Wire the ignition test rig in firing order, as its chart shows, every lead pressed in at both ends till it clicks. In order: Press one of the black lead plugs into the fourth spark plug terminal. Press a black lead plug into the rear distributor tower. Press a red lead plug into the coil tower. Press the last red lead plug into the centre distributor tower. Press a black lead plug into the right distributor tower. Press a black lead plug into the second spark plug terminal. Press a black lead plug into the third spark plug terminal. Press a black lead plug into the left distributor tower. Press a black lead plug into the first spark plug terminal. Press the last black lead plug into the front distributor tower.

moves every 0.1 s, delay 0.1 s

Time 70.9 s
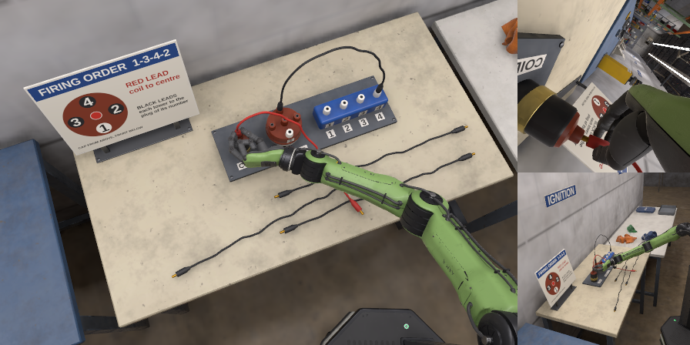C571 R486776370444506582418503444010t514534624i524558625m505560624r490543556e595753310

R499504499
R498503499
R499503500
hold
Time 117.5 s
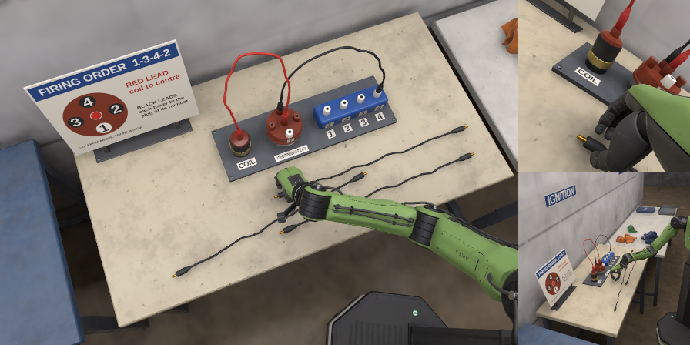C571 R518805339496600496466502594024t515528624i524566626m506567626r490540566e602765305

R501508499
hold
hold
Rt500505500i500493500m500496501
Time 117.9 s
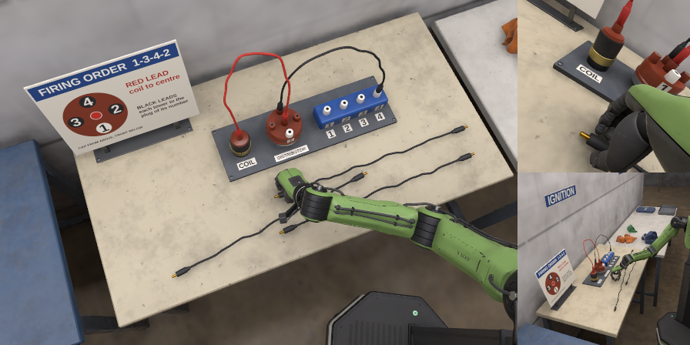C571 R518807339494600496465502594023t515528624i524566626m506566625r490540566e603766304

hold
Rt500505500i500493499m500496500
Rt500505500i500496499m500495500
Rt500500499i500498499m500495500
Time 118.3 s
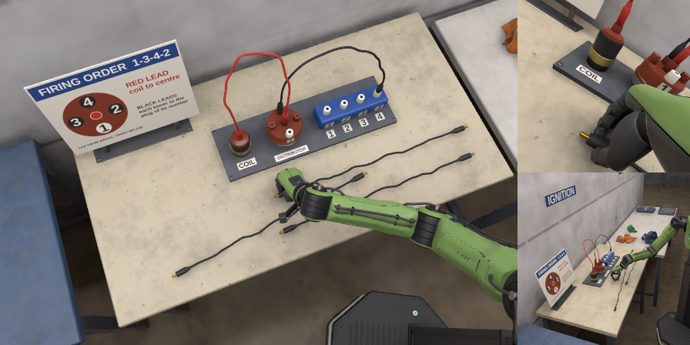C571 R518807339494600496465501594015t515532625i524560626m506563625r490540566e603766305

hold
Rt501510497i499495498m500498499
Rt502526491i498489496m500493496r500500498
Rt505539483i497482493m499486493r500500497
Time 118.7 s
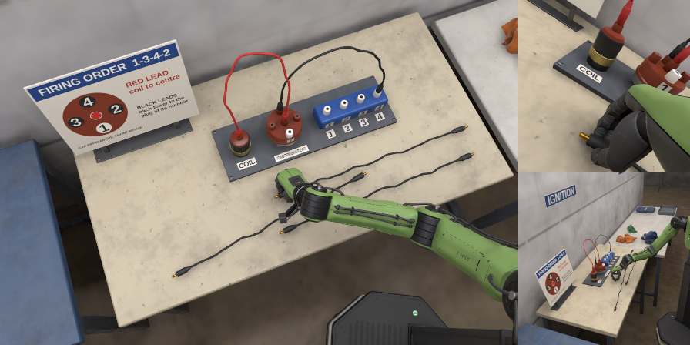C571 R518807339494600496465502594012t515532624i524559625m506560624r490540566e603766304

Rt506540479i496479491m499483492r500500497
R500504499m499482491r500500497
Rt505537480i495480491m498483491r500500497
Rt505535483i494483493m496484493r500500497
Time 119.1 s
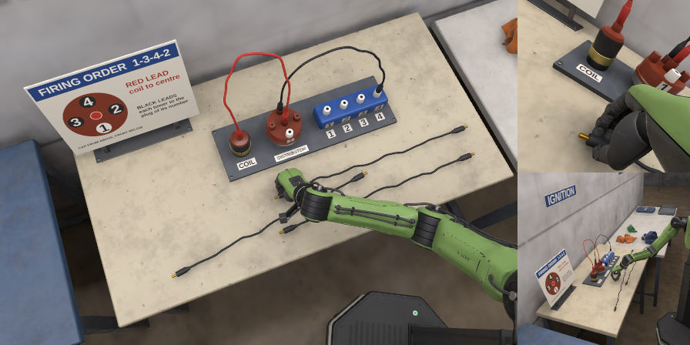C571 R518807339494600496466502594009t515535624i526557625m510560624r490541562e603766304

Rt505532485i493486494m496486494r500500497
Rt506528488i494488495m499488495r500501497
Rt507526489i498488495m500489495
R501503500t506525490m499489496r500501498
